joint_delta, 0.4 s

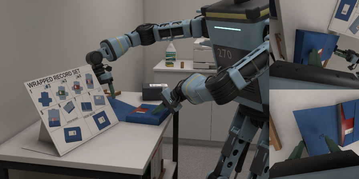R joints 98 47 -104 55 110 -81 -40, 529 -427 73, -20 19 -96, -67 69 28, 71. L joints 76 0 -106 97 6 -61 -12, 380 -190 45, 56 -55 -62, 43 -45 78, 0. Torso joints 476. Base. Camera 1131 1269 564, -40 -89 -24, -91 41 -1

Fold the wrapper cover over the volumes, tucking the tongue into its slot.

R495464529398561389442499 L498497497489506506498500 B500500500
